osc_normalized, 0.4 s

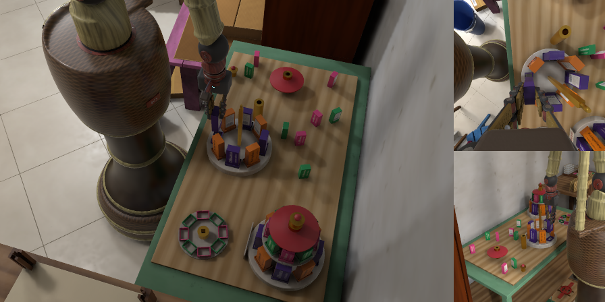R 400 93 952, 0 1 -100, 91 41 0, 23. Base. Camera 956 -513 1986, -35 42 -84, 76 65 0

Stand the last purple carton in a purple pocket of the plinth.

[0.005, -0.002, -0.252, 0.000, 0.000, 0.000, 0.67, 0.000, 0.000, 0.000]
